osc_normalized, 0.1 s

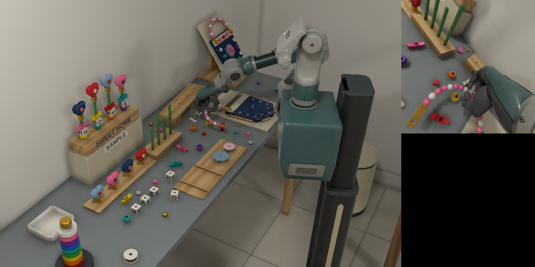R 375 -446 56, 0 0 -100, 100 -6 0, 0, tips 17 35 107, 19 55 108, 6 45 65, -10 43 58, -21 41 52. Base. Camera 225 1274 1155, 8 -82 -57, -100 -10 0

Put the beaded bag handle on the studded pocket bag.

[-0.002, 0.000, -0.003, 0.000, 0.000, 0.000, 1.00, 0.000, 0.000, 0.000, 0.000, 0.000, 0.000, 0.000, 0.000, 0.000, 0.000, 0.000, 0.000, 0.000, 0.000, 0.000, 0.000, 0.000, 0.000]
